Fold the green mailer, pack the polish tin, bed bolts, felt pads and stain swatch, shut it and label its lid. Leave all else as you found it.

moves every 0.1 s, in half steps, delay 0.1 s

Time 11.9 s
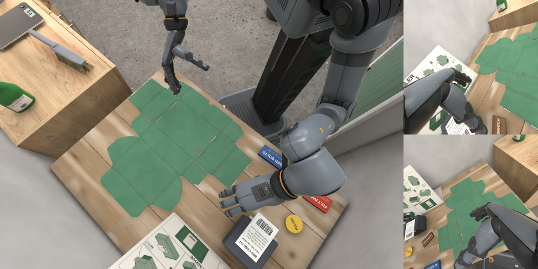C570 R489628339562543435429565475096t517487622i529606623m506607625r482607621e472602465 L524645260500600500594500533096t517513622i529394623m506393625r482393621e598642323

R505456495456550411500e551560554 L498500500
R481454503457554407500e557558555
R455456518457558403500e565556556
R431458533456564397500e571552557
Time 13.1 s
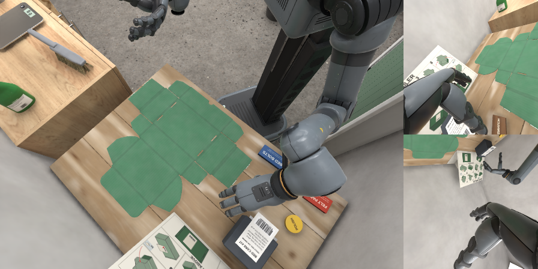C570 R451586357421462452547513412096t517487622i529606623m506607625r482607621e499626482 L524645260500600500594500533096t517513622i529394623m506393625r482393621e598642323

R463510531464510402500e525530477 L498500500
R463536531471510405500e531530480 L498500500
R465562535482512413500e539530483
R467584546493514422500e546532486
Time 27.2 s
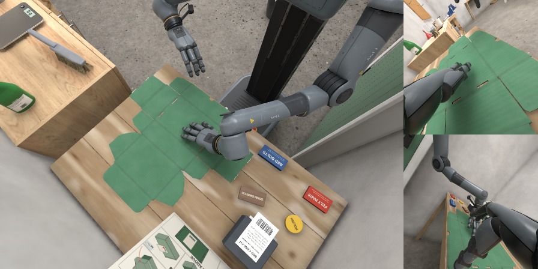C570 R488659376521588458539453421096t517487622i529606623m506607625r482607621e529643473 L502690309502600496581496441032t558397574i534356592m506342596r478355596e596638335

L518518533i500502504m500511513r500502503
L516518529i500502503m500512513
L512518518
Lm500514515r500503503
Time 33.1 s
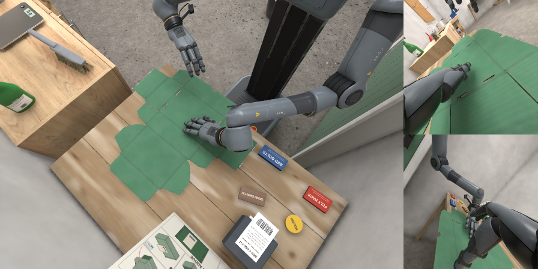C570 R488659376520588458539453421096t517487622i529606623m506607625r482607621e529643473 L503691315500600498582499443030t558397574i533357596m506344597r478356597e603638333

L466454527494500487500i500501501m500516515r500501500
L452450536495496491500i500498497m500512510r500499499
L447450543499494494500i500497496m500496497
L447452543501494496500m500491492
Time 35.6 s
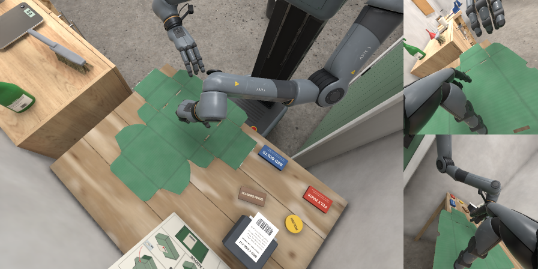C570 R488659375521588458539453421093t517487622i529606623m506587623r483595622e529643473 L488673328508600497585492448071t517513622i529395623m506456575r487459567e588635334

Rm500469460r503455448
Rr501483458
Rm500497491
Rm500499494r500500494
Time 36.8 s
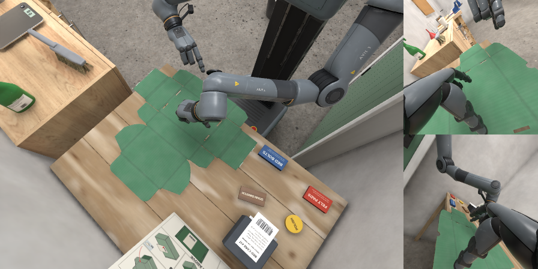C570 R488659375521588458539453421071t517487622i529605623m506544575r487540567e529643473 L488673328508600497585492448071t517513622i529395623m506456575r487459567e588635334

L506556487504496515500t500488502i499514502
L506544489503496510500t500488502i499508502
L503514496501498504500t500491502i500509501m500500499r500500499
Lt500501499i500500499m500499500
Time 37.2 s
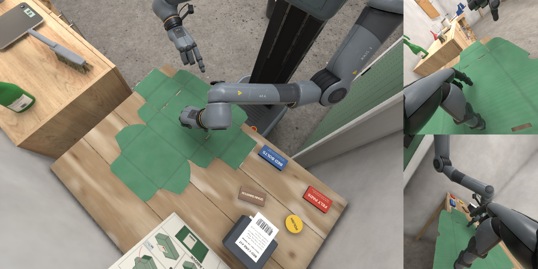C570 R488659375521588458539453421071t517487622i529605623m506544575r487540567e529643473 L488681326501600499587499450054t517501624i528406626m506456575r487459567e592637336

Lt500499499i500502499m500499500
Lt500500499i500501499m500500501
L500500498t500497500r500500501
L500504498t500493501i499509501m500501499r500501500
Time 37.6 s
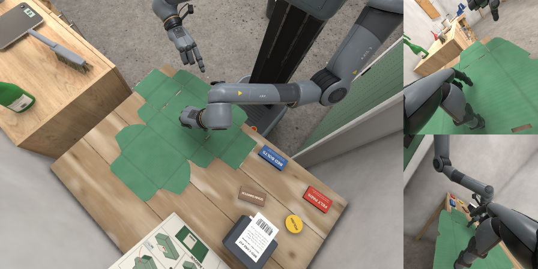C570 R488659375521588458539453421071t517487622i529605623m506544575r487540567e529643473 L488681326501600499587499450051t517500624i528409625m506456575r487459566e592637336

L500508500t499500500i500501500m500500499
L500512502t500499500i500503500
L500514500t500492500i499508500m500500498r500499498
L500514500t501485500i499515499m500500497r500500497
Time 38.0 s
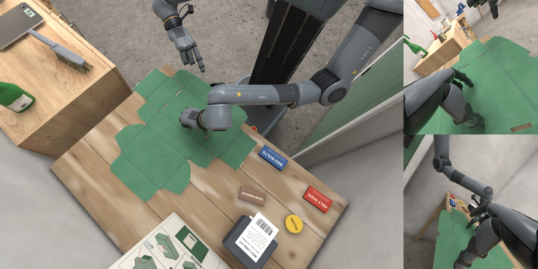C570 R488659375521588458539453421071t517487622i529605623m506544575r487540567e529643473 L488683326501600499587499450047t517498624i527413625m506456574r487460566e592637336

L502518498t500501499i500496500m500500499r500500499
L505522497m500500502r500500502
L505526497t500509499i501490500
L502528498i501490500
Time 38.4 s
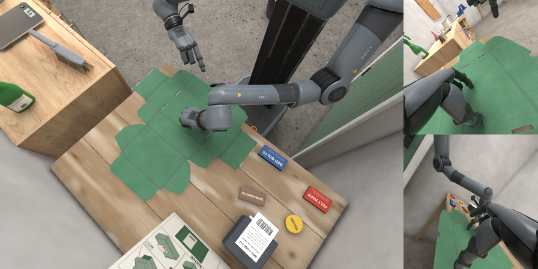C570 R488659376520588458539453421071t517487622i529605623m506544575r487540567e529643473 L488683327499600500586501450042t517495623i527416625m506456574r487460565e592637336

L502530498i501489500
Lt500504500i501488499
Li501487499
Li501486499
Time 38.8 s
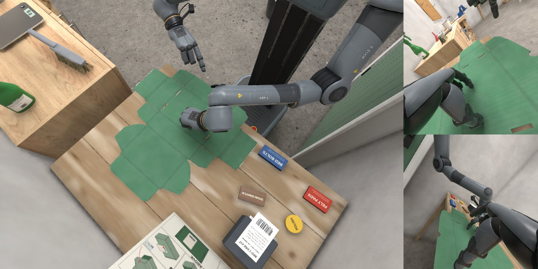C570 R488659376520588458539453421071t517487622i529605623m506544575r487540567e529643473 L488683326499600500586501450046t517496623i527412625m506456575r487460567e592637336

Lt499504500i501488499
Rt500501500i500497501 Lt499504500
R511526495498506500500t500506502i499488502 L504530499
R533558495496516497500t500512502i499483499e550484529 Lt500499501i500502501
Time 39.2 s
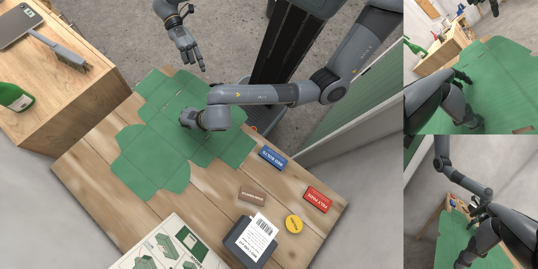C570 R489661376520588457538453420068t517488622i529601625m506544575r487540567e531643473 L487684327500600499586500450052t517498623i528404624m506456575r487460567e591637336

R547578495496520497500t500514501i499486497e563476539 L507530497t500493500i499509501m500500499r500500499
R547584495496522497500t500510500i499489491e553474540 Lt500488500i499514501m500500497r500500497
R535588493496518499500t500508495i499489486e538480528 Lt500482500i498521501
R523592493496514499500t500510488i499491488 L507532497t501480500i498522501m500500497r500500497
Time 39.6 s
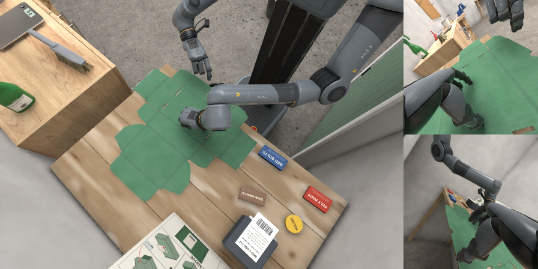C570 R498676375515586452526450418045t517502624i527584619m506544575r487540567e540639480 L487684327500600499587500450052t517498623i528404624m506456573r487459565e591637336

R511578493t500512484i500497493e506500501 Lt501482500i499520501m500500497r500500497
R501560492t500509492i500501500e479502507 Lt501485500i499516501m500500497
R483530479t500505502i499494498m500500498r500500498e464508499 Lt501489500i499513500m500500497r500500497
R465498463t500500499i500499499m500501500r500501500 Lt501491500i499511500m500500497r500500497
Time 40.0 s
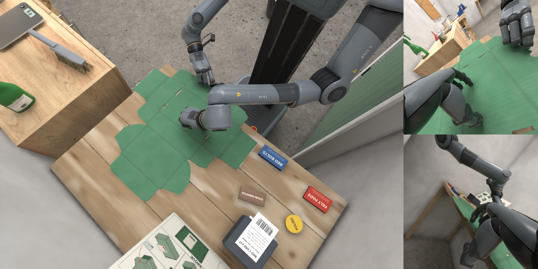C570 R500691373513586450523448417030t517515610i527578610m506544575r487540567e541638481 L487683327499600500587500450045t516494624i528409625m506456569r487459562e592637336

R467466463t500502498i500497499m500500499r500500499 Lt501492500i499510500m500500497
R481440477t500497496i500502500m500500501r500500501 Lt501494500i499508500m500500497r500499497
R483430477502502500500t499500501i500497500 Lt501496501i500507501m500500497
R472432468506500501500t498499501i500502500 Lt501498501i500505501m500499498r500499499
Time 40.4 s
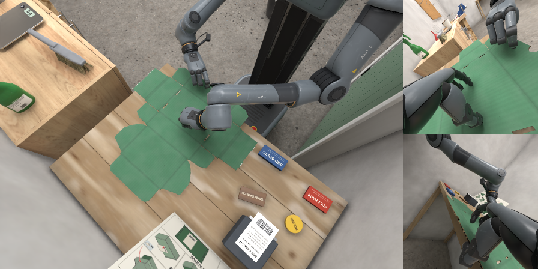C570 R495682368513586450522449417030t519513610i527575609m506544575r487540566e535640479 L487683327499600499587500450045t516494623i528409625m506456566r487459558e592637336

R460446452508498503500t498504497 Lt501499501i500504501m500500501r500499501
R454464443510500503500t497506495e449520448 Lt501500500i500503500m500500503r500500503
R449486436510500503500t497506495i500501500e446520440 Lt501499500i500504500m500501504
R447506436508500501500t497505496e444516437
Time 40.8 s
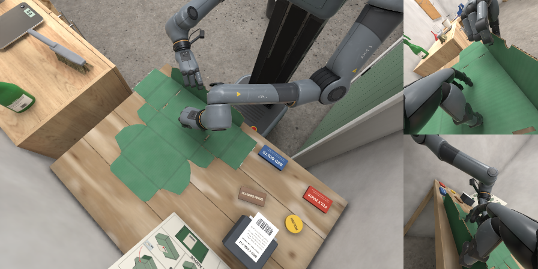C570 R488672359512589455522454414029t519515608i527577609m506544575r487540567e527643473 L487683327499600499587500450046t516494624i528409625m506456567r487458559e591637336

R455516445t497503497 Lt501500500i500503500r500500502
R468518457 Li500502501m500500501
R480516473t497500499 Lt501501500m500500502r500501502
Rt497499499 Lr500501502
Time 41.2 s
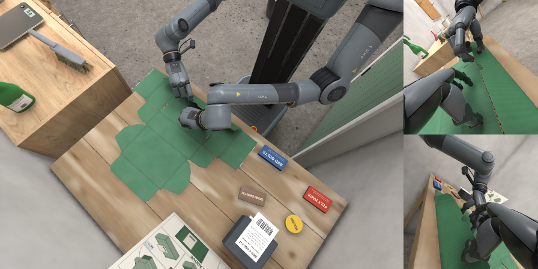C570 R480675349511590458523456413024t518519606i527577609m506544575r487540567e518645462 L487683327499600499587500450046t516495623i528409625m506456569r487458561e591637336

R498484498t497498500 Lm500500503r500501502
R503454505t497497500 Lt501500500i500503500
R507436509 Lt501498500i500505500m500499500r500500499
R508434511t499497500e501498508 Lm500500498
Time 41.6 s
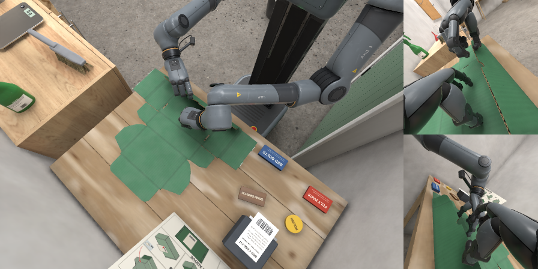C570 R481668350511590457523456413026t516518607i527577609m506544575r487540567e517645462 L487683327499600500586501450045t516495623i528409625m506457572r487460563e592637336

R505454507502498500500t500497500 Lt501499501i500504501m500500497r500499498
R500482500t502498501 Lt501500501i500503501
Lm500499500
Rt502500500 Lm500500501r500500501
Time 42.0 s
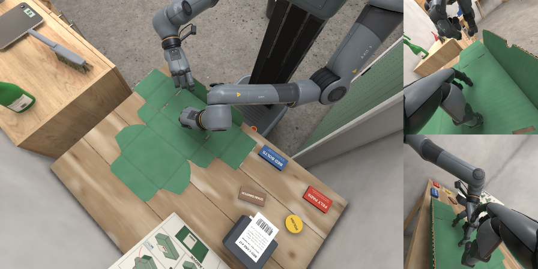C570 R482660352511590458523457413028t516516607i527577609m506544575r487540567e517645464 L487683327499600500587500450045t516494624i528409625m506456569r487459561e591637336

Lt501499500i500504500
hold
Lm500500499r500500499
R495504493
Lt501500500i500503500
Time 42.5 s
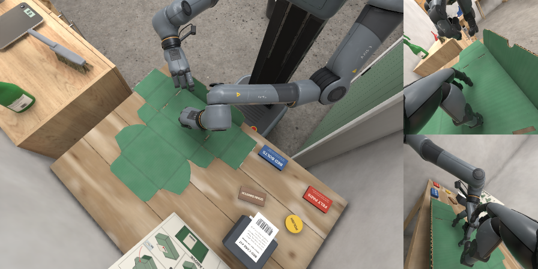C570 R482660352511590458523457413028t517516607i527577609m506544575r487540567e517645464 L487683327499600499586500450046t516495623i528409625m506456570r487459562e591637336

R497504493 Li500502500m500500501r500500501
Lt500501501i500502501m500500502
Lr500501502
R494502499498500500500 Li500501501m500500502r500501502
R482500530489494494500 Lt500502500m500500502
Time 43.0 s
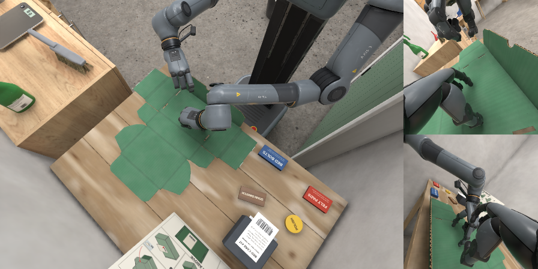C570 R482660351511590458523457413028t517516607i527577609m506544575r487540567e516645463 L487683327499600499587500450045t516494624i528409625m506456571r487459563e591637336

R464498568477486489500e502488541 Lt501500500i500503500
R453496588470482486500e504488541 Lt501499500i500504500m500500499
R450494592466480485500e498490528 Li500505500m500500498r500499498
R451496590466480485500 Lt501499500i500503501
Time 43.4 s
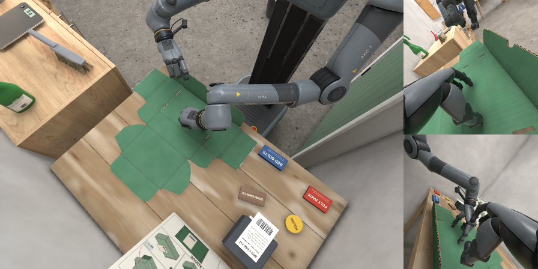C570 R475659366522580444528440425028t517516607i527577609m506544575r487540567e517643471 L487683327499600499587500450046t516495624i528409625m506456572r487460564e591637336

R453498588466480485500 Lt501500500
R459520577470482486500 Li500502501
R465550562477486489500 Lm500500501r500500501
R477578535487492494500 Lt501499500i500505500
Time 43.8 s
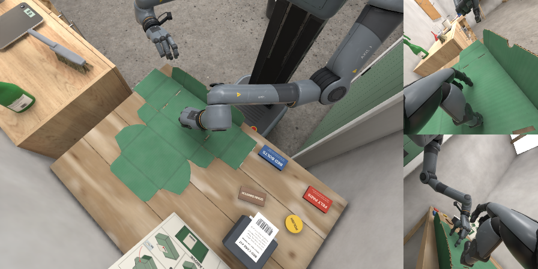C570 R467661384537562431530422445028t517516607i527577609m506544575r487540567e513642471 L487683327499600500587500450045t516494624i528409625m506456570r487459562e591637336

R491592509 Lt501497500i500506500m500500499r500500499
R517568478 Lm500500497r500500498
R538526457 Lt501498501i500504501
R531502456 Lt501499501i500503501m500500499
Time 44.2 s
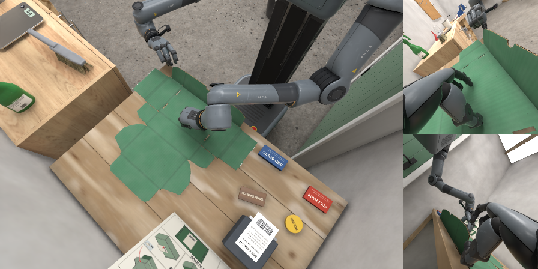C570 R467675385540558429530419450028t517516607i527577609m506544575r487540567e512643467 L487684327499600500586500450046t516495623i528409625m506456570r487459562e592637336

R503494466 Li500502501m500500501r500500501
R479492465 Li500503500m500500502
R469490459 Lt501498500i500506500m500500501
R471490451 Lt501497500m500500499r500500499
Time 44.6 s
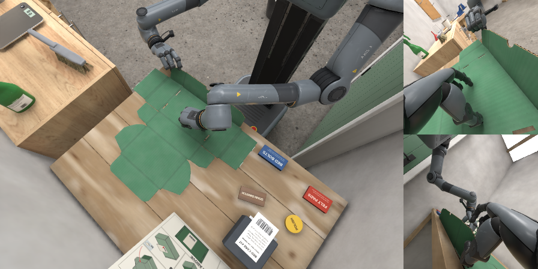C570 R469674378540559430530419449028t518516607i527577609m506544575r487540567e513644464 L487683327499600499586500450045t516494624i528409625m506456569r487459562e591637336

R478492444 Lt501498500i500505501m500500498
R490494442 Lt501499500i500503501
R504494444t499500500 Lm500500501
R521490451508492503500 Lt501500500i500502500r500500501
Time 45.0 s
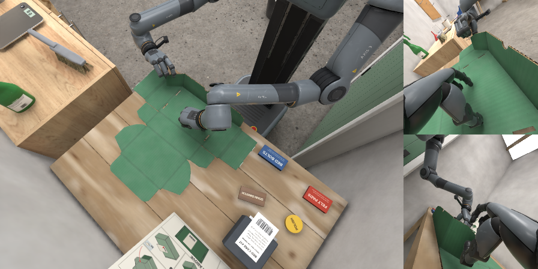C570 R465671367540559430530419449028t518516607i527577609m506544575r487540567e507644457 L487683327499600500586500450046t516495624i528409625m506456568r487459561e591637336

R538486459519480511500 Li500503500m500500502r500500502
R554486473522472515500
R567488485522470517500
R572500494522468517500 Lt500500501i500502501m500500501
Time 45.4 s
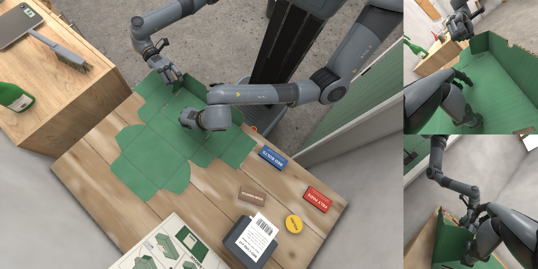C570 R474669359544569442542427446028t517516607i527577609m506544575r487540567e505644455 L487684327499600500586500450046t516495623i528409625m506456570r487459562e591637336

R571512500520470519500t500500501 Lt500501501
R564524503518478517500 Lt500501500i500501500m500500502r500501501
R557532508514490514500 Li500502500
R547538509511496510500 Lt501500500i500503500
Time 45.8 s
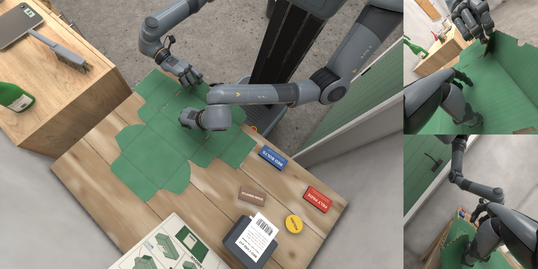C570 R489671360543582462562443447028t517516608i527577609m506544575r487540567e504643458 L487683327499600499587500450045t516494624i528409625m506456571r487459563e591637336

R535538509507500507500 Lm500500499
R518528505505500505500 Lt501501501i500502501m500500499
R504510499t501500499
R486474482 Lm500500501
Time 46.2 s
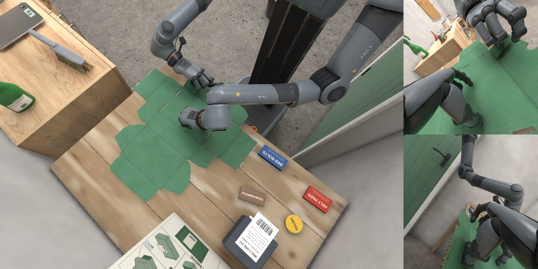C570 R497678363538587468567450444028t516516608i527577609m506544575r487540567e508644462 L487683327499600499587500450046t516495624i528409625m506456571r487460564e591637336

R469438463 Lt500501500i500501500r500500501
R464416456t501500500 Lt501500500i500503500
R464410458 Lt501498500i500504500m500500499r500499499
R442430480505500505500 Lt501499500m500500498
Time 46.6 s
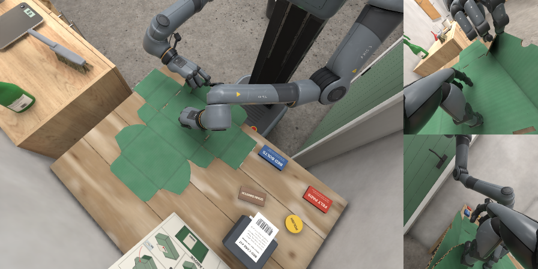C570 R492666357538587468567450444028t517516607i527577609m506544575r487540567e503643457 L487683327500600499587500450045t516495624i528409625m506456572r487460564e591637336

R415458502512500514500 Lt501500500i500503501
R398476510514500516500 Li500502501
R392486507514500516500 Lt500501500m500500501
R394502493514500516500 Lr500501501
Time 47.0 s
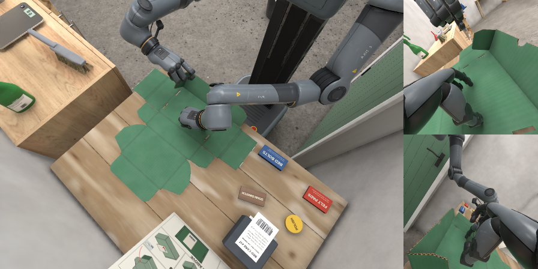C570 R476655357531592474570460441028t518516608i527577609m506544575r487540567e490637452 L487683327499600499586500450045t516494624i528409625m506456570r487459563e591637336

R396520477512500514500 Lt501499500i500504500
R398532467510500512500 Lt501497500i500506500m500500499r500500499
R400538465510500512500 Lm500500497r500499498
R410552465510500514500 Lt501498501i500505501r500500497
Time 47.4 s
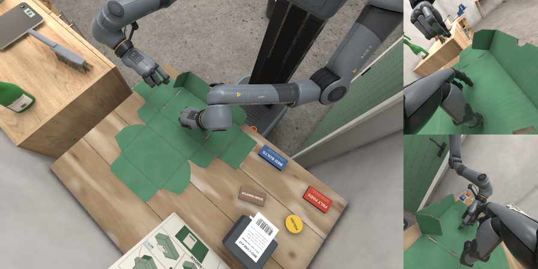C570 R454657354522596482574472438028t518516608i527577609m506544575r487540567e478629442 L487683327499600500587500450046t516494623i528409625m506456571r487460563e592637336

R426570465508502513500 Lt501499501i500504501r500500498
R450590469508502513500 Lt501500501i500503501r500500499
R471602474507500511500 Lm500500501r500500501
R488592482505500507500 Lt501499500i500504500
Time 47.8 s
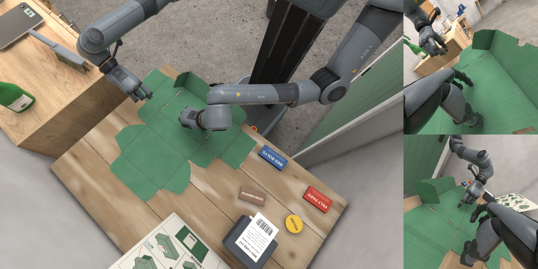C570 R438671348514598489575483437028t518516608i527577609m506544575r487540567e472620427 L487683327499600499587500450045t516495624i528409625m506456569r487459561e591637336

R497572490 Lt501498500i500505500
R501544494 Lm500500499r500500499
R499520496500500502500 Li500504500
Lt501499500i500503500
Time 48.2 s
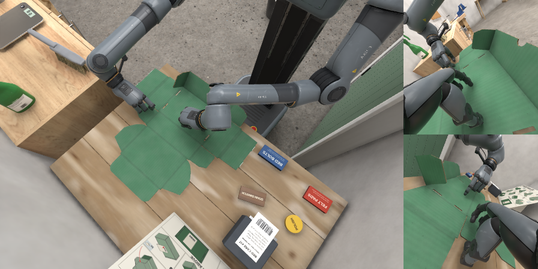C570 R437686346511599491576486437028t518516608i527577609m506544575r487540567e473618418 L487683327499600499586500450046t516495624i528409625m506456569r487459562e591637336

Lt501500500i500502501m500500501r500500501
Lt500501500i500502501m500500502r500500502
R498504498 Lm500500503
R498506498 Li500501500r500500502
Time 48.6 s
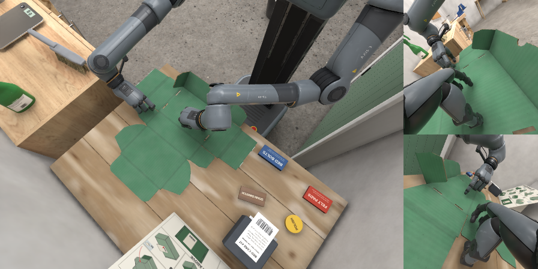C570 R437686346510599491576486437028t518516608i527577609m506544575r487540567e473618418 L487683327499600500586500450046t517495623i528409625m506456569r487459562e591637336

Li500502500m500500502r500500502
R499506496
R501506494
R503508490
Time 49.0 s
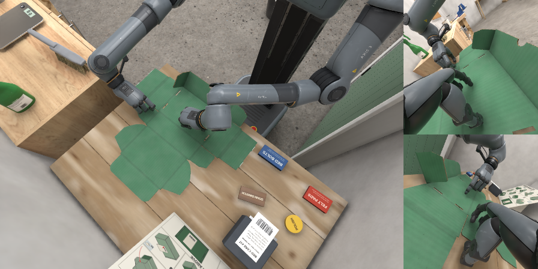C570 R437686346510599491576486436028t518516608i527577609m506544575r487540567e473618418 L487684327499600499587500450046t516495623i528409625m506456572r487459564e591637336

R505508491 Li500501500
R506506489 Lt501502500m500500501r500500501
R506506489
R506506489 Li500501501
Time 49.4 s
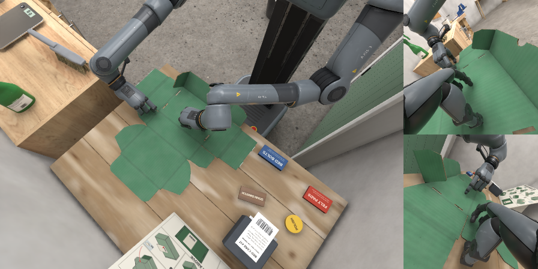C570 R438687345510599491576486437028t518516608i527577609m506544575r487540567e474619418 L487684327500600499587500450046t516495623i528409624m506456572r487459564e591637336

R506506489t499500500
R508508489
R496504497 Lm500500501
L507532497
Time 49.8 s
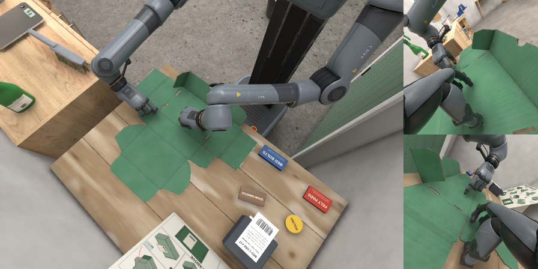C570 R439687344510599491576487436029t518515608i527577609m506544575r487540567e474619417 L487683327499600500586501450046t516495623i528409625m506456573r487459565e591637336

hold
hold
hold
R501504494t500501500
R503502492
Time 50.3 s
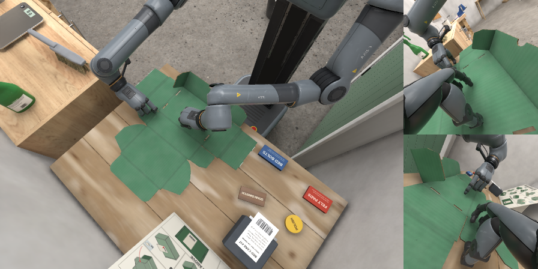C570 R439687344510599491576486436028t517516608i527577609m506544575r487540567e474619417 L487683327499600500586501450046t517495623i528409625m506456574r487459565e591637336

R503500492
R503494492
R503486492
R505478493
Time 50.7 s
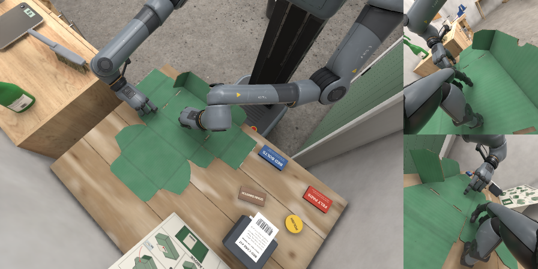C570 R439686344510599491576487436029t517515608i527577609m506544575r487540567e474619418 L487683327499600500586501450046t517495623i528410625m506456574r487459565e591637336

R510470489
R512464484500498498500t501503498
R517466480
R522468477
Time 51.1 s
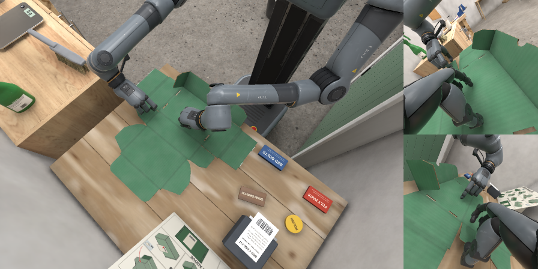C570 R440680343510599491576487436029t517515608i527577609m506544575r487540567e474620421 L487683327499600500586501450046t517496623i528410625m506456574r487459565e591637336

R523476477
R517484482499500496500
R489492505490500486500
R462506525481506477500
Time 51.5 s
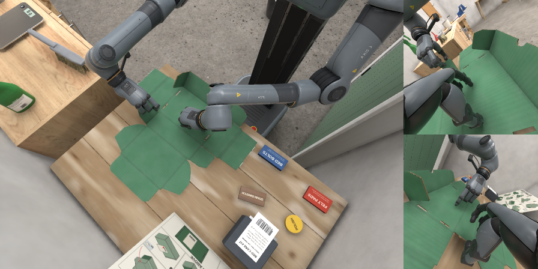C570 R444673339511599491576486437026t517518607i527577609m506544575r487540567e475622422 L487683327499600500586501450046t517495623i528409625m506456574r487459565e591637336

R446540527473538474500t500499501 Lt500501500i500502500m500500499
R449570517473568476500t500498501 Lt500499500i499504500m500500498r500500499
R473562508480552481500 Lt500499501m500500497r500500498
R497532495485520490500 Lt500500501i500503501
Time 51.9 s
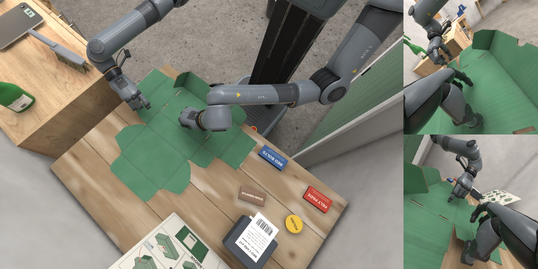C570 R436680343522593469554462425027t518517607i527577609m506544575r487540567e476625427 L487684327499600500586501450046t517495623i528409625m506456573r487459565e592637336

R510514483492502497500 Li500502501m500500499
R519504479498494500500
R528478474502486500500 Lt500501500i500501500m500500501r500500501
R536456471502478500500 Lt501500500i500503500
